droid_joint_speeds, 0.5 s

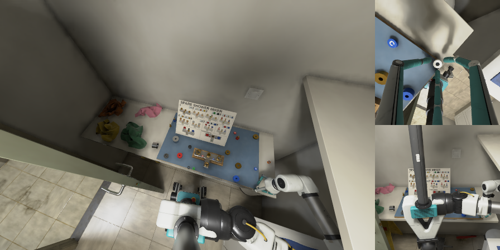R joints 84 118 -90 128 -92 81 12, 227 -464 884, 0 0 -100, -100 2 0, 37, tips 0 -25 199, 22 13 199, -21 13 199. Torso joints 323. Base. Camera 89 -1 1833, 50 8 -86, 15 -99 -1

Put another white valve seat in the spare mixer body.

[0.02, 0.00, 0.00, 0.00, 0.00, 0.02, 0.01, 0.79, 0.000, 0.000, 0.000, 0.000, 0.000, 0.000, 0.000, 0.000, 0.000, -0.001, 0.000, 0.000, 0.000]
